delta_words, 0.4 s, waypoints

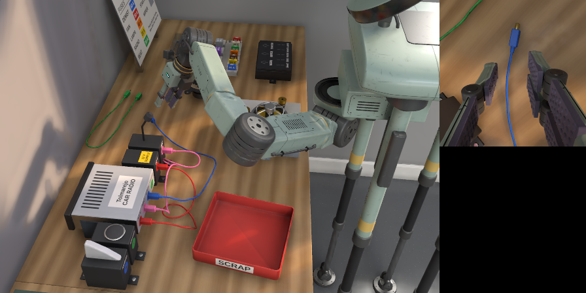R -167 861 1186, -43 89 13, 75 27 61, 32. Base. Camera 960, 0 66 75, 100 0 0

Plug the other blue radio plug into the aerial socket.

R left 18 down 16 away 17 cw 3 B500500500
